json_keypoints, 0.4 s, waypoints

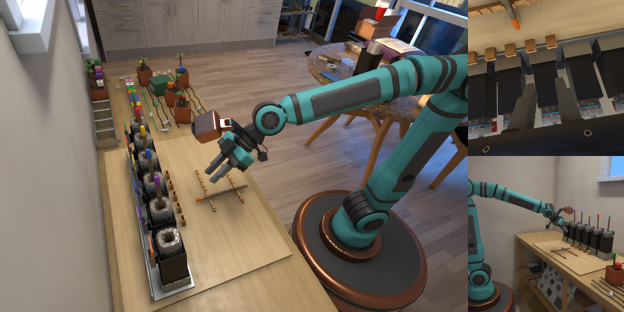R 688 98 936, 65 28 -71, -40 92 -1, 26. Camera 696 626 1490, -9 -74 -67, -100 5 8
{"arm": {"points": [609.4, 64.8, 1021.1, 696.7, 77.0, 936.5, 678.6, 119.0, 936.3]}}

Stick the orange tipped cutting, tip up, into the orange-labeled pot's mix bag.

{"arm": {"points": [652.4, 49.4, 992.3, 673.4, 34.1, 872.9, 656.9, 76.8, 873.3]}}
